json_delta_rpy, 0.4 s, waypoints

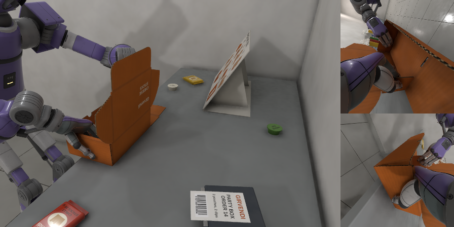R 611 -152 874, 66 -4 -75, -8 99 -13, 4, tips 14 36 124, 20 55 123, 3 54 123, -12 53 120. L 612 88 902, 56 5 -82, -5 100 2, 0, tips 15 -39 124, 21 -50 125, 4 -51 125, -13 -52 122. Base. Camera 1082 -598 1336, -39 79 -47, 90 44 0

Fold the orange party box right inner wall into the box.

{"right": {"position": {"x": -1.5, "y": -0.9, "z": -18.2}, "rotation": {"roll": -0.3, "pitch": 0.6, "yaw": 0.4}, "grip": 0.00, "thumb": {"thumb_x": 6.3, "thumb_y": 40.2, "thumb_z": -22.8}, "index": {"index_x": 0.2, "index_y": -18.7, "index_z": -8.8}, "middle": {"middle_x": 0.9, "middle_y": -8.1, "middle_z": -3.7}, "ring": {"ring_x": 0.4, "ring_y": -2.2, "ring_z": -1.0}}, "left": {"position": {"x": 0.3, "y": 1.5, "z": -16.2}, "rotation": {"roll": 0.2, "pitch": 0.6, "yaw": 0.4}, "thumb": {"thumb_x": 6.4, "thumb_y": -41.2, "thumb_z": -25.1}, "index": {"index_x": -3.0, "index_y": 25.7, "index_z": -14.0}, "middle": {"middle_x": 1.2, "middle_y": 11.8, "middle_z": -6.1}, "ring": {"ring_x": 1.1, "ring_y": 6.3, "ring_z": -2.6}}, "base": {"forward": 0.0, "left": 0.1, "turn_left": 0.0}}
